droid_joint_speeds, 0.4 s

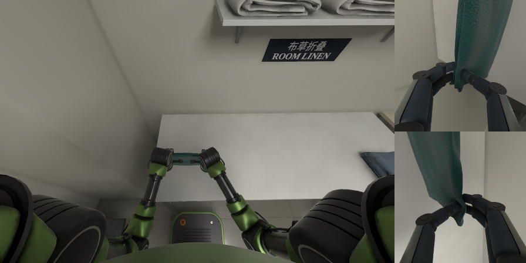R joints -31 -8 115 -1 -102 31, 469 -43 1030, 71 3 -71, 71 -2 71, 0, tips 0 -5 141, 12 10 145, -12 10 145. L joints -13 -13 120 -3 -103 12, 472 164 1030, 70 2 -71, -71 2 -70, 5, tips 0 8 141, 12 -14 146, -12 -16 146. Torso joints 807. Base. Head 0 55. Camera 105 2 1802, 57 0 -82, 0 -100 0

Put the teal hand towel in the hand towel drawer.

[0.00, 0.00, 0.00, 0.00, 0.00, 0.00, 1.00, 0.000, 0.000, 0.000, 0.000, 0.000, 0.000, 0.000, 0.000, 0.000, 0.00, 0.00, 0.00, 0.00, 0.00, 0.00, 1.00, 0.000, 0.000, 0.000, 0.000, 0.000, 0.000, 0.000, 0.000, 0.000, 0.000, -0.033, -0.161, 0.007, 0.00, 0.00]
